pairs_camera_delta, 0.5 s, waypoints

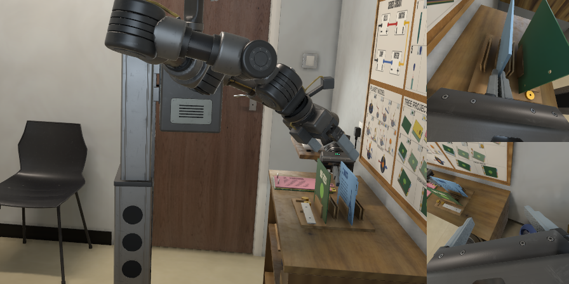R 266 17 1082, 64 62 45, 47 14 -87, 110. L 430 137 1665, -6 73 -68, -100 -6 3, 4. Base. Camera 544, 5 -98 -21

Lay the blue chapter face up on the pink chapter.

R: position x=+0 y=+0 z=+0 | L: position x=+5 y=-65 z=+52 grip=-3 | base forward=+0 left=+0 turn_left=+0.0
